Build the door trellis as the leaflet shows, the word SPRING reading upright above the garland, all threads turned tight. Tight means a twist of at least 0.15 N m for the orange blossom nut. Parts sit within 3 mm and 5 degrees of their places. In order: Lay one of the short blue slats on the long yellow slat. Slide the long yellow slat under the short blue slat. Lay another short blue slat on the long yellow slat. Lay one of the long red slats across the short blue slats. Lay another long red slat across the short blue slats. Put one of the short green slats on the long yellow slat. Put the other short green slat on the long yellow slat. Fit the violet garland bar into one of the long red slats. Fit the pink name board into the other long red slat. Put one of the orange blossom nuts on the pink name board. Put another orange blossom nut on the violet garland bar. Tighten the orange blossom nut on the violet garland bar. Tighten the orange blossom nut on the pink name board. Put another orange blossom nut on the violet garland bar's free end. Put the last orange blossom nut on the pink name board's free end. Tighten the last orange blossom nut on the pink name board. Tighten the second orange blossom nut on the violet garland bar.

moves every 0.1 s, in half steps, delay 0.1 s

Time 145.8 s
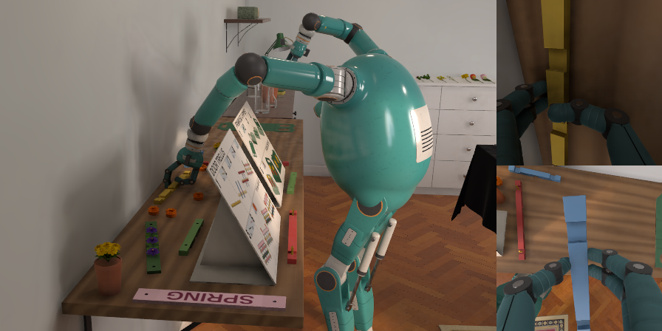C514 R540552830460591512499486599016t500483645i512516646m488516645e615513874 L443635701470595506594531482008t500479614i512454647m488454647e501530658

L500504500t500500501
L500502500t500500498
Lt500500497
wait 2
L500504500
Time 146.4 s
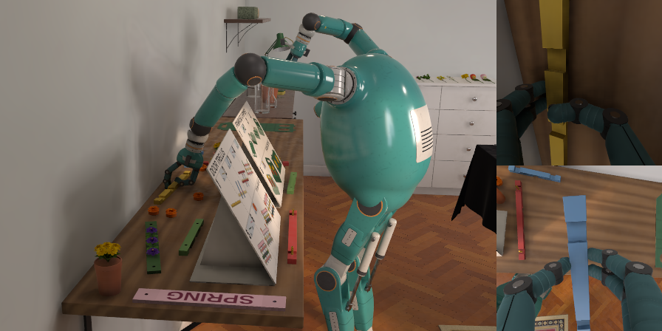C514 R540552830460591512499486599016t500483645i512516646m488516645e615513874 L443636701470595506593531482008t500479613i512454647m488454647e500531658

L500506500
L500506500m500499500
L500506500t500500501
Lm500499499
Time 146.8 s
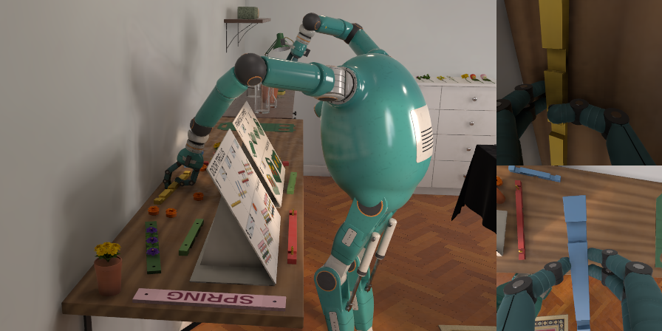C514 R540552830460591512499486599016t500483645i512516646m488516645e615513874 L443636701469595506593532483008t500479613i512454647m488454647e500531658

Lt500500502
hold
L500498500m500501500
L503490500t500500498m500501501
L503490500
